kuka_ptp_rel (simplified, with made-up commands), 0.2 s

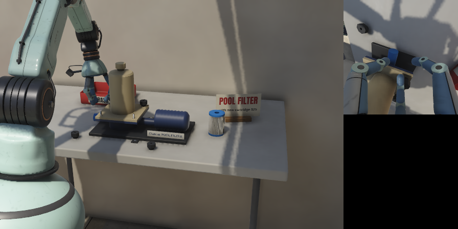R joints -22 34 86 -14 64 31, 466 152 850, -14 -22 -97, 99 -4 -13, 48, tips 0 -36 146, 31 18 146, -21 11 143. Torso joints 192. Base. Camera -736 -735 1389, 83 41 -38, 44 -90 -1

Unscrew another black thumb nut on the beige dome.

PTP_REL {A1 1.08, A2 -0.28, A3 0.47, A4 -0.15, A5 -0.42, A6 -0.93}
GRIP(54.6)
SET_middle({middle_x -4.6, middle_y 0.1, middle_z 0.9})
